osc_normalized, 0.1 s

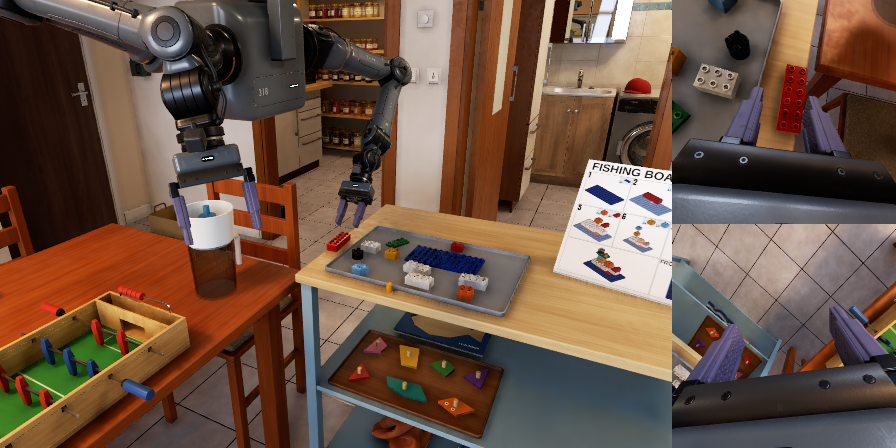R 343 -529 309, 28 -13 -95, -62 -78 -8, 94. L 219 113 65, 5 -72 -69, -100 -6 0, 45. Base. Camera 828 -1035 591, -45 81 -38, 87 48 -2

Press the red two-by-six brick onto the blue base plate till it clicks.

[0.000, 0.000, 0.000, 0.000, 0.000, 0.000, -1.00, -0.026, -0.006, -0.014, 0.000, 0.000, 0.000, 0.04, 0.000, 0.000, 0.000]
